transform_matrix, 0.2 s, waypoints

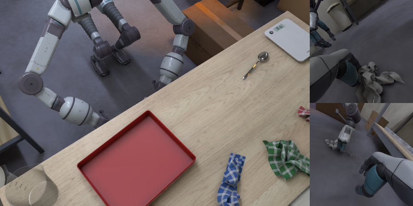R 675 -266 130, 0 1 -100, 42 91 1, 44, tips 21 26 153, 30 90 154, 6 90 154. L 580 -17 20, 0 0 -100, -1 100 0, 0, tips 20 -56 150, 27 -72 154, 6 -79 152. Base. Camera 1401 -523 1790, -41 29 -87, 58 82 0
right matrix: -0.908 0.418 -0.001 0.675 0.418 0.908 0.006 -0.266 0.003 0.005 -1.000 0.130; gripper: 0.044; thumb: 0.021 0.026 0.153; index: 0.030 0.090 0.154; middle: 0.006 0.090 0.154
left matrix: -1.000 -0.010 -0.004 0.580 -0.010 1.000 -0.002 -0.017 0.004 -0.002 -1.000 0.020; gripper: 0.000; thumb: 0.020 -0.056 0.150; index: 0.027 -0.072 0.154; middle: 0.006 -0.079 0.152
base: 0.000 0.000 0.000

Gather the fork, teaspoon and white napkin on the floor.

right matrix: -0.908 0.418 -0.002 0.675 0.418 0.908 0.006 -0.266 0.004 0.005 -1.000 0.130; thumb: 0.022 0.026 0.153
left matrix: -1.000 -0.013 0.003 0.581 -0.013 1.000 0.004 -0.016 -0.003 0.004 -1.000 0.015; thumb: 0.025 -0.079 0.139; index: 0.029 -0.050 0.145; middle: 0.006 -0.075 0.151
